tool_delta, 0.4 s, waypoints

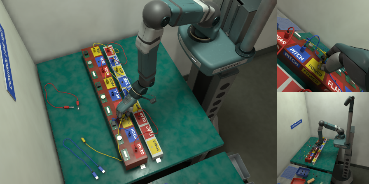R -72 1135 594, -11 97 -22, -85 -21 -48, 0, tips 13 37 124, 16 56 125, 7 45 63. Base. Camera 1226, 0 83 55, 100 0 0

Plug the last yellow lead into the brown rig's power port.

R500498505500500500500t506524490i504475488m500500499 B500500500
